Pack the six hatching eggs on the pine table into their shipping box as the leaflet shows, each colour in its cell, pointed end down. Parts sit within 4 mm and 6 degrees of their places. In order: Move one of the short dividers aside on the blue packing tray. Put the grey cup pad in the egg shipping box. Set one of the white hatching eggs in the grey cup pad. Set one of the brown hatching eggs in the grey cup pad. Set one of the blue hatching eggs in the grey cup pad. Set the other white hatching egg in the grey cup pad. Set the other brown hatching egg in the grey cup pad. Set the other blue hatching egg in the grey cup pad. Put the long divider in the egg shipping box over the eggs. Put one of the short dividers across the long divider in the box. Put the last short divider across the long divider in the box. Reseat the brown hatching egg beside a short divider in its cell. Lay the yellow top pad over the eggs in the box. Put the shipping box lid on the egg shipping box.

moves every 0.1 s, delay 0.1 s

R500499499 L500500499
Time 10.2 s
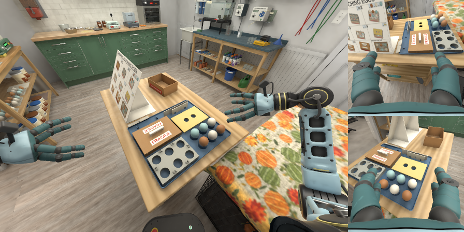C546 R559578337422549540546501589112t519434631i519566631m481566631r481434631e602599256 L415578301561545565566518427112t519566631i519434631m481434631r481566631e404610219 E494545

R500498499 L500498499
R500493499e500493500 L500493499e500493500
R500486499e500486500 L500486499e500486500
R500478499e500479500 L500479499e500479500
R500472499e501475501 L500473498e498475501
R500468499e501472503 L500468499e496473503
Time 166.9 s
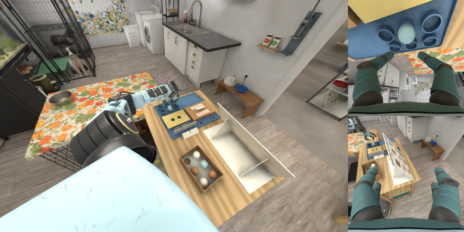C550 R626577235491549587600501509112t519434631i519566631m481566631r481434631e580598156 L490646417490584553402500481047t518531631i519468631m481428626r481571626e445582332 E552549

L500521498m500496498r500505498
L500525498m500496498r500505498
L499523499m500496499
L500519498m500497499r500504498
L500513499m500497499r500504498
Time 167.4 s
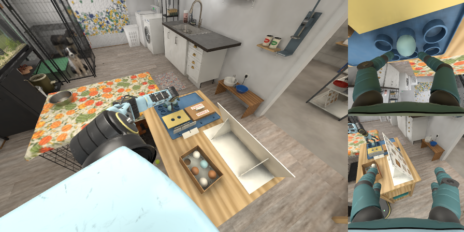C550 R626577235491549587600501509112t519434631i519566631m481566631r481434631e580598156 L490656416490584553402500481047t518531631i519468631m481422624r481578623e448586331 E552549

L500510499m500496499
Lm500497499r500503499
Lm500496498r500503499
L499500499m500495497r500503499
Lm500495497r500504498
Lm500496497r500504497
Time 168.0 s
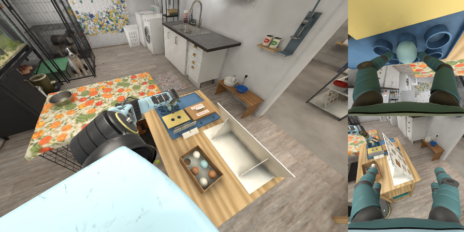C550 R626577235491549587600501509112t519434631i519566631m481566631r481434631e580598156 L490659416490584553402500481047t518531631i519468631m481417621r481584621e450588330 E552549

Lt500494500i500507500m500496497r500505497
Lr500504497
Li500507500r500504497
Lm500498499
Lt500498499i500506499r500503497
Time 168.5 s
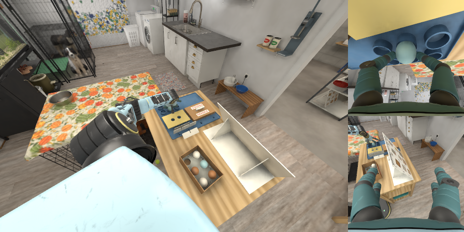C550 R626577235491549587600501509112t519434631i519566631m481566631r481434631e580598156 L490659416490584553402500481037t518527632i519473632m481411618r481591616e450588330 E552549

Lt500496498i500508498m500498498
Li500509498m500498498r500503497
Lt501494499
Li500509498
Lt501493500
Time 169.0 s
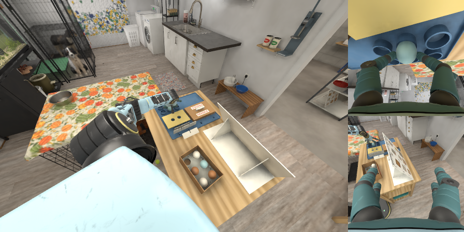C550 R626577235491549587600501509112t519434631i519566631m481566631r481434631e580598156 L490659416490584553402500481035t519526631i519475631m481409615r481594613e450588330 E552549

hold
hold
hold
L499496499
L499492499
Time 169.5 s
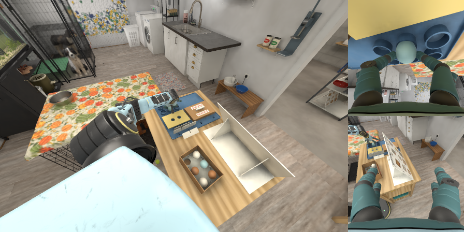C550 R626577235491549587600501509112t519434631i519566631m481566631r481434631e580598156 L490659416490584553402500481035t520526632i519475631m481408615r481594613e450588330 E552549

L500482498
L501473495500499500500
L503464483498495499500
L507462467497489498500
L511465452496484498500
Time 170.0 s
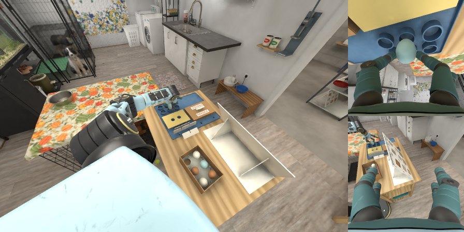C550 R626577235491549587600501509112t519434631i519566631m481566631r481434631e580598155 L491650413489585552402500478035t520526632i519475631m481408615r481594613e446584331 E552549

L513472442495481498500
L514478437495480498500
L515483435496479499500
L515486434497479499500
L515489433497479500500
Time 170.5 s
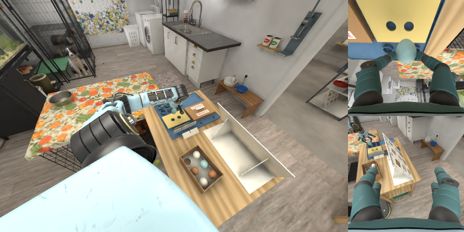C550 R626577236491549587600501509112t519434631i519566631m481566631r481434631e580598156 L497639388478588542413502452035t520526632i519475631m481408615r481595613e440582330 E552549

L515492433497479500500
L516493433497479501500
L517495433498478501500e522517496
L518496432499479501500e523495511
L517498432499479502500e526477523
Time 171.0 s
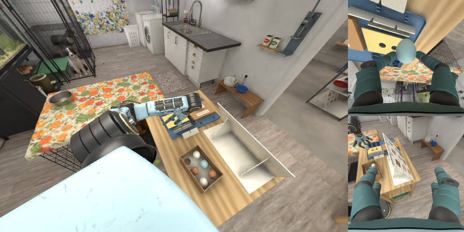C550 R626577236491549587600501509112t519434631i519566631m481566631r481434631e580598156 L505636355466589530434500425035t520526632i519475631m481408615r481595613e448589329 E552549

L514499433499479503500e531469527
L512501433500478503500e537473522
L512502434500478504500e542481515
L512503436501479504500e544489508
L512504440501481504500e543498501
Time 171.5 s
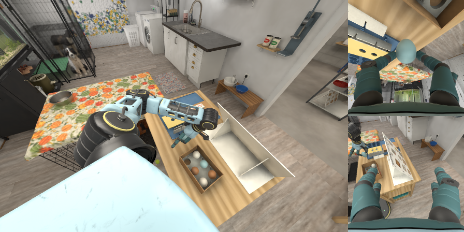C550 R626577236491549587600501509112t519434631i519566631m481566631r481434631e580598156 L510636329455587520458499409035t520526632i519475631m481408615r481595613e459580336 E552549

L511505449501484503500e537503497
L510505458501486503500e531503496
L507505469501490502500e524501496
L504504479500493501500e517500497
L501502489e509499499
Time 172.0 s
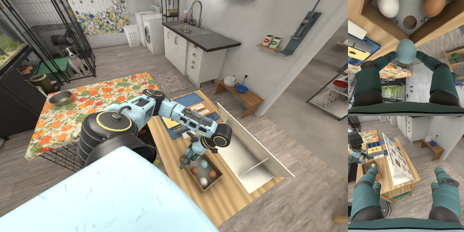C550 R626577236491549587600501509112t519434631i519566631m481566631r481434631e580598156 L515639309448584512478500402035t520526632i519475631m481408615r481595613e476580336 E552549

hold
hold
L499500500500500500500
hold
L499501499
L499508499e503499500
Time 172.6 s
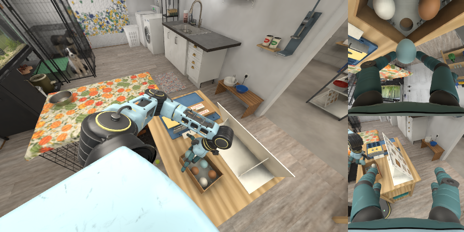C550 R626576235491549587600501509112t519434631i519566631m481566631r481434631e580598156 L515639308447584511480500402035t520526632i519474631m481408615r481595613e477580336 E552549

L498518499e506497500
L498526499e508497499
L498530499e509499498
L499531500e508503497
L499530500e506507495
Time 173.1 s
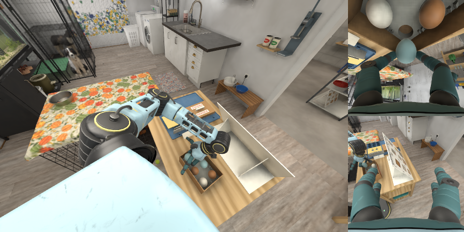C550 R626577236491549587600501509112t519434631i519566631m481566631r481434631e580598156 L515650307447584511480500402035t520526632i519474631m481408615r481595613e480580335 E552549

L499525500e504508495
L498520500
L499515500
L499511499
L499507499
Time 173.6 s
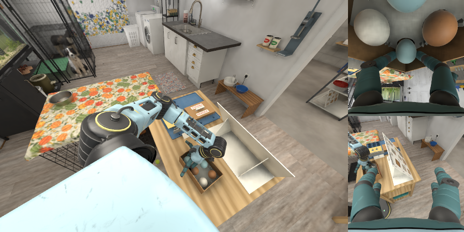C550 R626577235491549587600501509112t519434631i519566631m481566631r481434631e580598156 L515659307447584511480500402035t520526632i519474631m481408615r481595613e481583333 E552549

L499503500
hold
hold
hold
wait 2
L498500501
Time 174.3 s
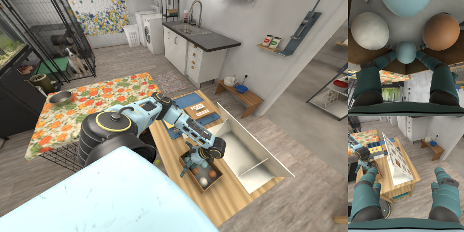C550 R626577236491549587600501509112t519434631i519566631m481566631r481434631e580598156 L515660307447584511479500402035t520526632i519474631m481408615r481595613e481583333 E552549

hold
hold
hold
Lt500507500i500496500
Lt500510500i500494500
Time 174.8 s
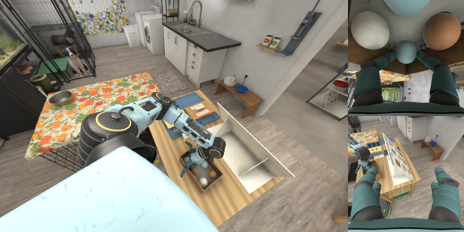C550 R626577236491549587600501509112t519434631i519566631m481566631r481434631e580598156 L515660308447584511479500402035t520526632i519474631m481408615r481595613e481583333 E552549

Lt500510500i500493500
Lt500504500i500496500
Lt499501499i500501500
Lt499497499i500503500
Lt499495499i500502500
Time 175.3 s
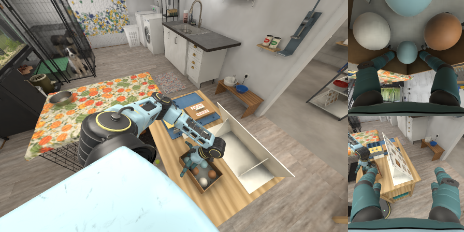C550 R626577235491549587600501509112t519434631i519566631m481566631r481434631e580598156 L515660308447584511480500402049t519534632i519469631m481408615r481595613e481583333 E552549

Lt500497500
hold
hold
L501491499t500499500m500523514r500479514
L503481500m500538516r500460518
L505470505501499500500r500463515
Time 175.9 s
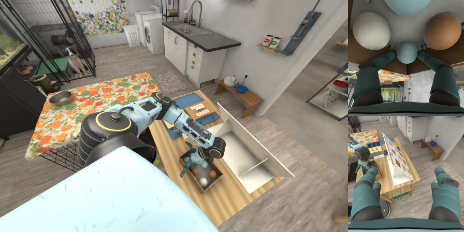C550 R626577235491549587600501509112t519434631i519566631m481566631r481434631e580598156 L515658307447584511479500402043t519530631i519471631m481418623r481585621e481582334 E552549

L507465513501498498500m500522505
L509467528502494494500m500515501r500484501
L511473543504490490500m500513500r500487500
L512482553505487487500m500512500r500488500
L513489558505485485500m500512500r500488500e477481510
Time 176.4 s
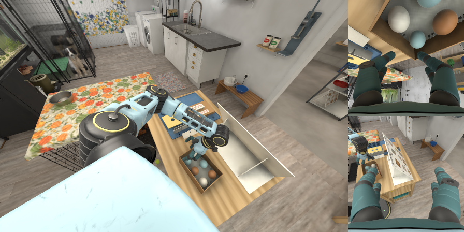C550 R626577236491549587600501509112t519434631i519566631m481566631r481434631e580598156 L519646316452587510486503401043t519530631i519471631m481451631r481550631e477576338 E552549

L514494559504484485500m500512500r500488500e480483508
L514497560504484485500m500512500r500488500
L514499559503484485500t500498500i500502499m500501500r500498500
L514502559503484485500t500493499i500510498m500507499r500493499
L514504559502484485500t499500500i500500499m500501500r500498500
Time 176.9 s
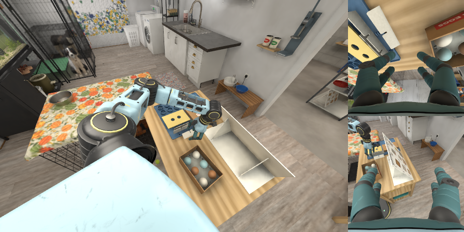C550 R626577235491549587600501509112t519434631i519566631m481566631r481434631e580598156 L526643341470595505511509401042t519529631i519471631m481466631r481535631e468570341 E552549

L514507558501484485500t500502500i500497500m500504500r500495500
L513509555501484486500
L512510551501485487500m500502500
L510509543500487489500
L508509534500490491500
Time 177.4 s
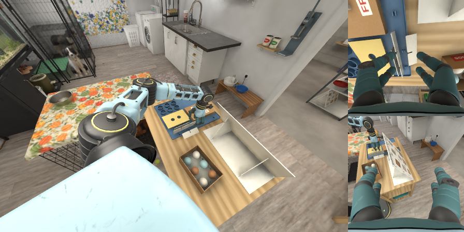C550 R626576235491549587600501509112t519434631i519566631m481566631r481434631e580598156 L533646366490599501537505407041t519529631i519471631m481470631r481530631e469570340 E552549

L506508523500493493500
L504506515501495495500
L502503507
L500501503
hold
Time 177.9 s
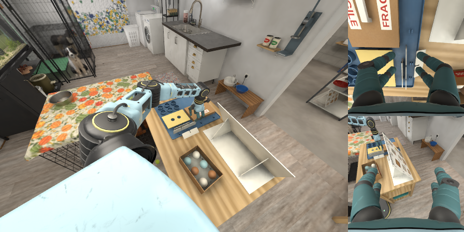C550 R626576235491549587600501509112t519434631i519566631m481566631r481434631e580598155 L536649377500600500547500412042t519529631i519471631m481470631r481530631e472572339 E552549

L499500499
hold
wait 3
L500499498
hold
hold
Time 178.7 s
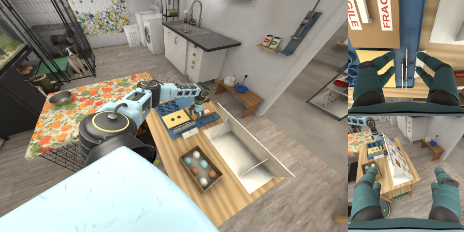C550 R626576235491549587600501509112t519434631i519566631m481566631r481434631e580598156 L536649377500600500547501412042t519529631i519471631m481470631r481530631e472572339 E552549

hold
L499502499t500495500i500505500m500506500r500494500
L499505499t500489500i500511500m500512500r500488500
L499508499t500489500i500511500m500512500r500488500
L499508499t500495500i500505500m500505500r500495500
L499508499t500496499i500506498m500507498r500494498
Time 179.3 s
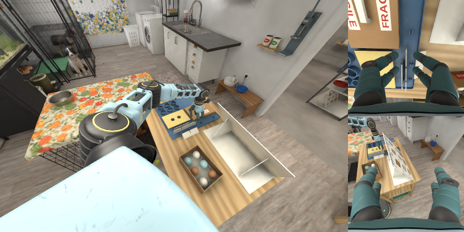C550 R626576235491549587600501509112t519434631i519566631m481566631r481434631e580598156 L536651377500600500547500412025t519520631i519479631m481479631r481521631e473573339 E552549

L499508498t500497500i500504500m500504500r500496500
L499508498t500497499i500504499m500505499r500495499
L499508499t500493498i500510497m500511496r500489496
L499508500t499500500i500501500m500501500r500499500
L499508500t500496499i500506498m500506498r500494498
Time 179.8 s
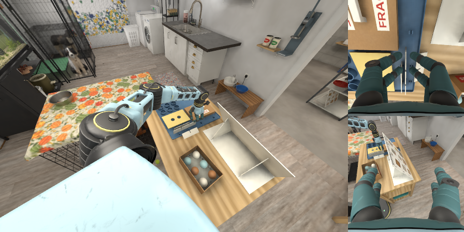C550 R626576235491549587600501509112t519434631i519566631m481566631r481434631e580598156 L536655377500600500547500412012t519514630i519486629m481487630r481513629e474575338 E552549

L499508499t500501501i500499501m500499501r500501501
L499508499t500496499i500506498m500507498r500493498
L499509499t500503502i500496503m500495503r500505503
L499508499m500494502
L499508499
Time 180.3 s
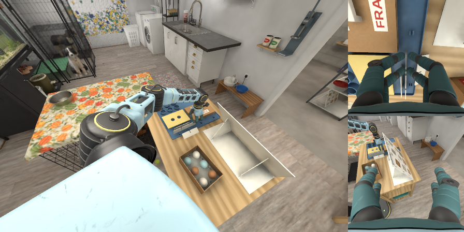C550 R626576235491549587600501509112t519434631i519566631m481566631r481434631e580598156 L536659377500600500547500412005t519512630i519490629m481492629r481508629e476576337 E552549

L499508499i500497501
L499508499r500502500
L499507499
hold
hold
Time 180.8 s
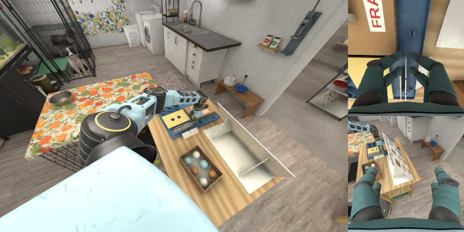C550 R626576235491549587600501509112t519434631i519566631m481566631r481434631e580598156 L536663377500600500547500412014t519515631i519485631m481485631r481515631e477578336 E552549

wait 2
Lm500503501r500497501
hold
Lm500503501r500497501
Lm500504500r500495500
Lm500505499r500495499
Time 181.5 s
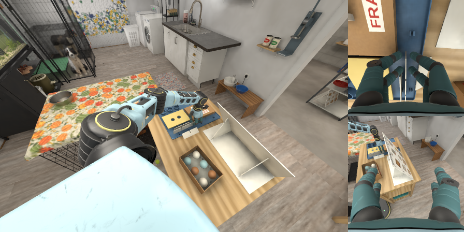C550 R626576235491549587600501509112t519434631i519566631m481566631r481434631e580598156 L536663377500600500547501412014t519515631i519485631m481488632r481512632e477578336 E552549

hold
hold
Lm500501500
Lm500502500r500498499
Lr500497499
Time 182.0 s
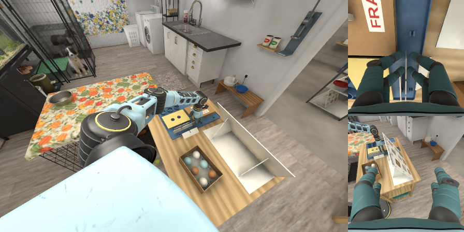C550 R626576235491549587600501509112t519434631i519566631m481566631r481434631e580598156 L536663377500600500547501412014t519515631i519485631m481491631r481509632e477578336 E552549

Lm500503499r500497498
Lm500503499r500496498
hold
L500499500m500504498
L503499501m500503498
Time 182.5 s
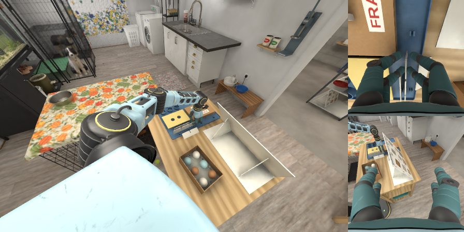C550 R626576235491549587600501509112t519434631i519566631m481566631r481434631e580598156 L536663377500600500547501412014t519515631i519485631m481492631r481508631e477578336 E552549

L506499503r500496499
L507499503
L506499503
L504499502
hold
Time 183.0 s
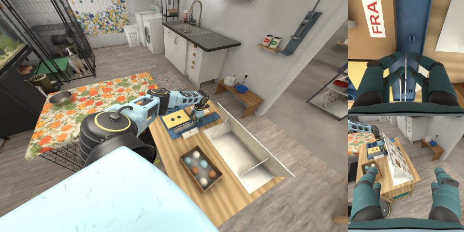C550 R626577235491549587600501509112t519434631i519566631m481566631r481434631e580598156 L538663378500600500547500412014t519515631i519485631m481491631r481508631e482579335 E552549

hold
hold
Lt500497500i500503500m500496500r500503500
Lm500497500
Lt500498500m500497500
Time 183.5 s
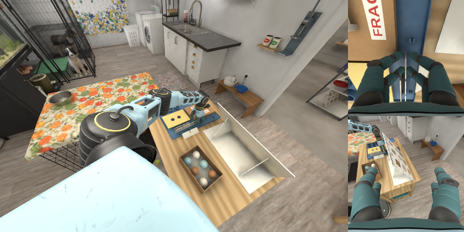C550 R626576235491549587600501509112t519434631i519566631m481566631r481434631e580598156 L539663379500600500547501412010t519513631i519487631m481489631r481509631e483579335 E552549

Lm500498500r500504500
Lm500499500r500503500
Lr500502500
hold
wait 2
L495499497e497496503
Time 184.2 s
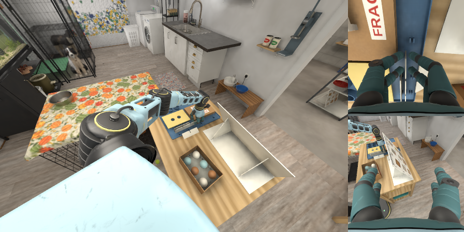C550 R626576235491549587600501509112t519434631i519566631m481566631r481434631e580598156 L539663379500600500547501412008t519512631i519488631m481488631r481513631e483579335 E552549

L491499496
L489499495
L490500496
hold
L497499498
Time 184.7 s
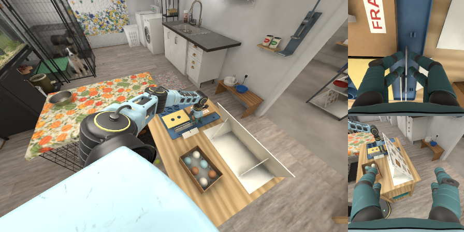C550 R626577235491549587600501509112t519434631i519566631m481566631r481434631e580598156 L536663377500600501547501412008t519512631i519488631m481488631r481513631e478577336 E552549

hold
L499499499
hold
Lt500496500i500504500m500503500r500496500
hold
Lm500504500r500496500
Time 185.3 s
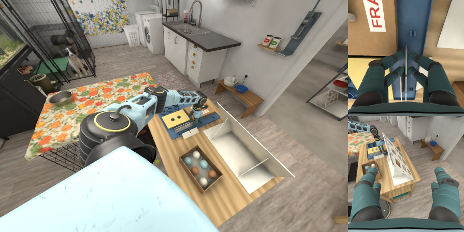C550 R626577235491549587600501509112t519434631i519566631m481566631r481434631e580598156 L536663377500600500547501412005t519510631i519489631m481489631r481511631e478577337 E552549

hold
hold
Lt500498499i500502499
Li500503499m500502500r500498500
Lt500497499i500504498m500503500r500497499
hold
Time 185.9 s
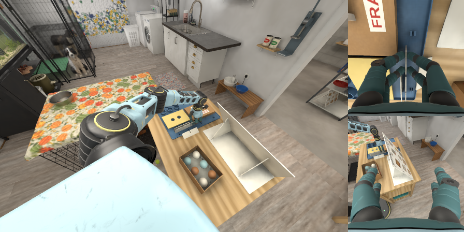C550 R626577235491549587600501509112t519434631i519566631m481566631r481434631e580598156 L536663377500600500547501412000t519508631i519492631m481492631r481508631e478577337 E552549

Li500504498m500504499r500497499
Li500504498
Lm500503498r500496498
Lm500502499
hold
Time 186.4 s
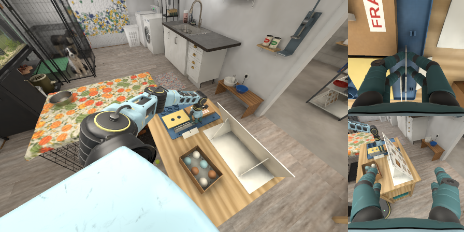C550 R626577235491549587600501509112t519434631i519566631m481566631r481434631e580598156 L536663377500600500547501412000t519508631i519492631m481492631r481508631e478577337 E552549

L499498499
L499490499
L499480499
L499465500
L500453499
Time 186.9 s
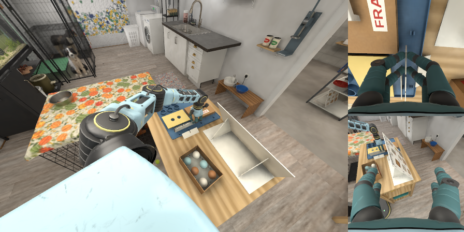C550 R626577235491549587600501509112t519434631i519566631m481566631r481434631e580598155 L536657377500600501547501412000t519508631i519492631m481492631r481508631e475575338 E552549

L501443498500502500500
L502440494500505500500
L504442489500511501500
L505447482500516501500
L507457471500520501500
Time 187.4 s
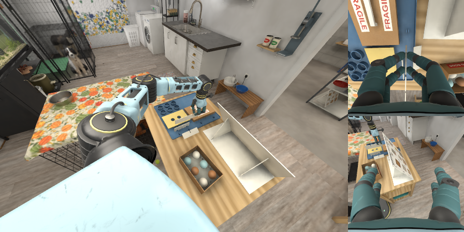C550 R626577235491549587600501509112t519434631i519566631m481566631r481434631e580598156 L537633374500600502537502407000t519508631i519492631m481492631r481508631e468566341 E552549

L508467460499522501500e495487503
L508480452499523501500
L508489447499523501500
L508499445500523501500
L507504444500522501500
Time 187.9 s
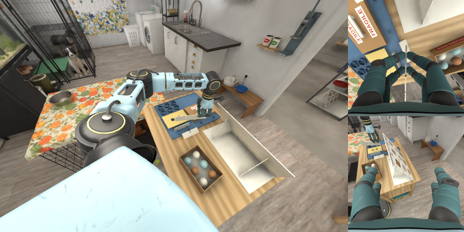C550 R626577235491549587600501509112t519434631i519566631m481566631r481434631e580598156 L541624357499600502508502400000t519508631i519492631m481492631r481508631e466563342 E552549

L506508444499522501500
L505510445499522501500
L504512446499523501500
L503513446499523501500
L502515446499522501500e516507497
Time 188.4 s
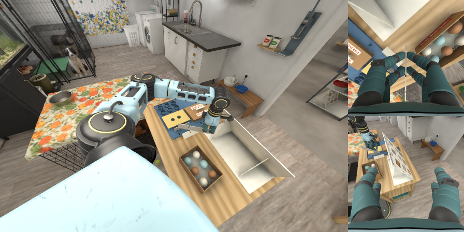C550 R626577235491549587600501509112t519434631i519566631m481566631r481434631e580598156 L544628331499600503470503405000t519508631i519492631m481492631r481508631e469567341 E552549

L501515446500522501500
L500515447500522501500
L500515447499522501500
L499516447499522501500
L498516448499522501500
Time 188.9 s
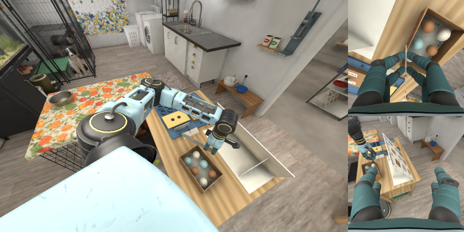C550 R626577235491549587600501509112t519434631i519566631m481566631r481434631e580598156 L544635307498600504440502420000t519508631i519492631m481492631r481508631e478571339 E552549

L496515450500521501500
L495513454500519501500
L495511460500516500500
L495509468499513500500
L496506477499510500500
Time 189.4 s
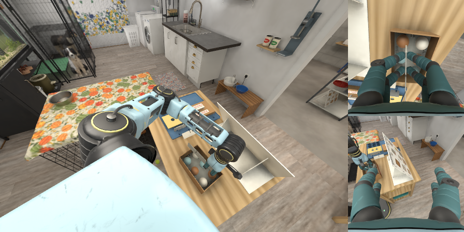C550 R626577236491549587600501509112t519434631i519566631m481566631r481434631e580598156 L543641288498600505421501439000t519508631i519492631m481492631r481508631e486577335 E552549

L496504485499507500500
L497502492
hold
hold
hold
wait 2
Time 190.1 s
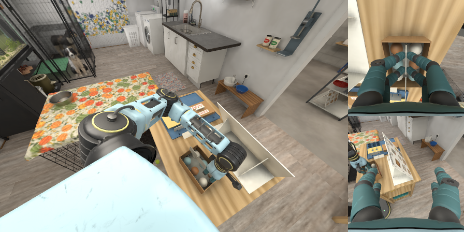C550 R626577236491549587600501509112t519434631i519566631m481566631r481434631e580598156 L542643284498600504417500444000t519508631i519492631m481492631r481508631e488578333 E552549

L498499501
Le502496501
L498500501
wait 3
L499504500501499500500
L499509499
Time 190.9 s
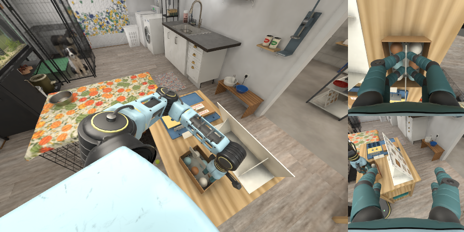C550 R626577236491549587600501509112t519434631i519566631m481566631r481434631e580598156 L542643284498600504417500444000t519508631i519492631m481492631r481508631e488577334 E552549

L499511499
L499509499
L500506499
L500503498
L499501499498500498500
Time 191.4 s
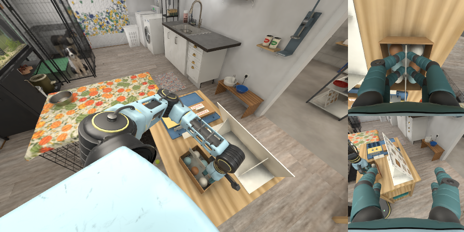C550 R626577236491549587600501509112t519434631i519566631m481566631r481434631e580598156 L542646284498600505418501443000t519508631i519492631m481492631r481508631e489579333 E552549

L498501501497500497500
L497506502497500497500
L498512501
L498518501499500500500
L499521500
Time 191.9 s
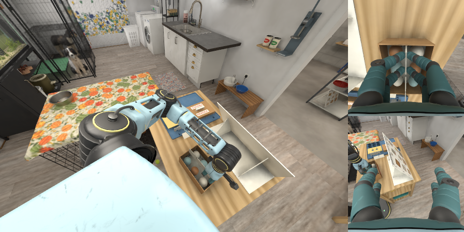C550 R626577235491549587600501509112t519434631i519566631m481566631r481434631e580598156 L542649284500600502418501443000t519508631i519492631m481492631r481508631e486580333 E552549

L499519500
L499515500
L498512500
L498510500
hold
